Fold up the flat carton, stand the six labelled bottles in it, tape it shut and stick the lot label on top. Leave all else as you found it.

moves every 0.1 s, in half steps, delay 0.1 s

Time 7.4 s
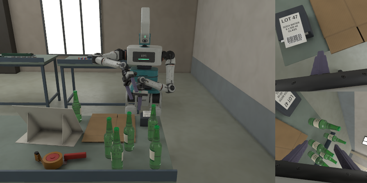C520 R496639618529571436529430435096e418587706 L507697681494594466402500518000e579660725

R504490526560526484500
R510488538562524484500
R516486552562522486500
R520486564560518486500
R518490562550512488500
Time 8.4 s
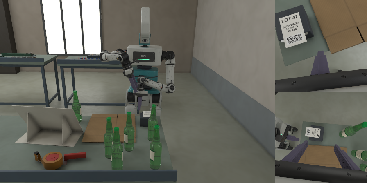C520 R501634637536593499496500400096e435582699 L507697681494594466402500518000e579660725

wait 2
B499500496
B495500488
R500500500 L498500502 B491500477
B488500467
R498500502500502500500 B484501458
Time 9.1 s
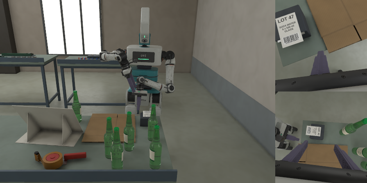C520 R496634640536593497492500400096e432583704 L504697684493594467402500522000e577660725

B481501450
R498498502 B478501443
L498500500 B476501436
L498500500 B474502430
B472502426
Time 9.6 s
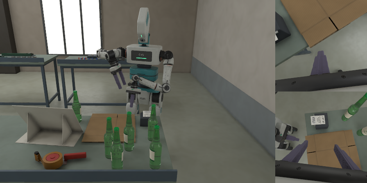C520 R471634658534593490472500404096e421583734 L487698700486594469409500541000e567660726

B471502423
B470502422
R498500501 B470502421
B471502422
B472502425
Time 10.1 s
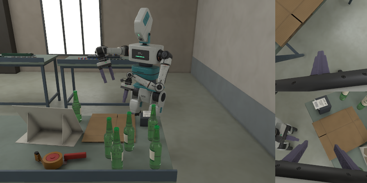C520 R441634694530593480445500417096e416583781 L469698729478594474425500566000e553660730

B473502429
B475502434
R502500499 B478502440
B481501447
B483501455
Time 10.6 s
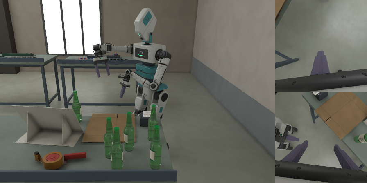C520 R424634735523593472423500436096e425583829 L461697760471594481447501585000e541660738

B486500464
R501500498 L501500498 B490500474
B494500484
R501502496 L500500497
B504500499
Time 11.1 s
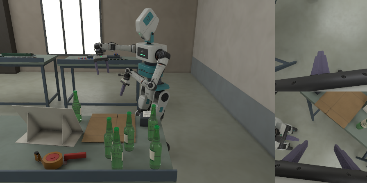C520 R421634751520593470417500444096e431583841 L460697772469594485456500590000e538660741

B512500500
B520500500
B528500499
B535500498
B542500498
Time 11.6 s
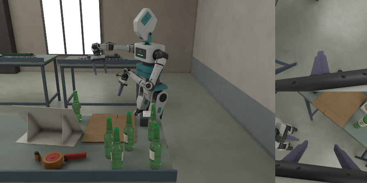C520 R413634746520593470417500444096e421583835 L452697767469594485456500590000e527660735

B549500498
B554500498
B559500498
B563500498
B566500498
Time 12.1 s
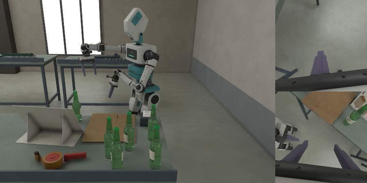C520 R390634733520593470417500445096e401583824 L429697754469594485457500590000e507660723

B567499497
B569499497
B569500497
B569500498
B567500498
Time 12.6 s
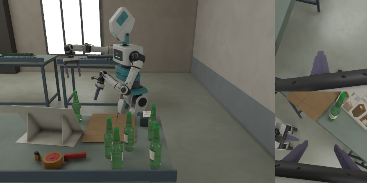C520 R356634716520593470416500446096e368583806 L396697736469594485458500591000e473660704

B564500498
B561500497
B557500498
B551500498
B545500498
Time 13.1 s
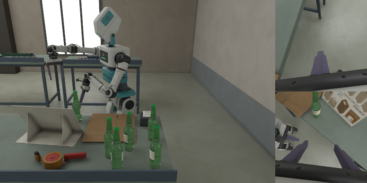C520 R323634698519593470415500447096e333583787 L363697718469594486459500591000e437660684

B539500498
B532500499
B524500500
B516500500
B507500499
